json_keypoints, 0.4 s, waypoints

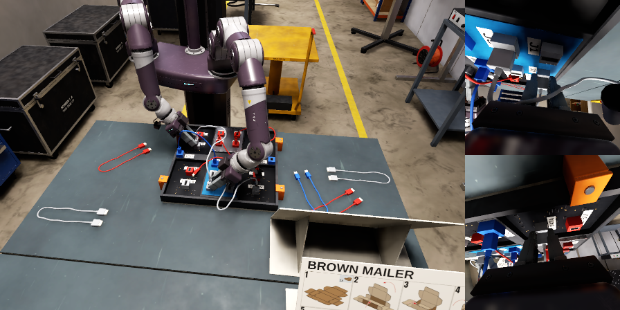R 283 141 67, -13 61 -78, -97 -24 -2, 23. L 471 313 80, 17 -63 -75, 97 25 1, 23. Base. Camera 1063 604 837, -68 -26 -69, -35 94 0
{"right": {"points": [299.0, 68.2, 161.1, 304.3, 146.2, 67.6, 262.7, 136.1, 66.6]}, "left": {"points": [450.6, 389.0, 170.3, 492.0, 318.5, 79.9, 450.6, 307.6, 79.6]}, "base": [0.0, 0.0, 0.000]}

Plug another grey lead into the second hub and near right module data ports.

{"right": {"points": [298.7, 69.6, 158.0, 293.4, 144.0, 63.5, 273.9, 139.3, 63.0]}, "left": {"points": [450.3, 388.0, 165.3, 480.9, 315.7, 73.9, 461.2, 310.5, 73.7]}}
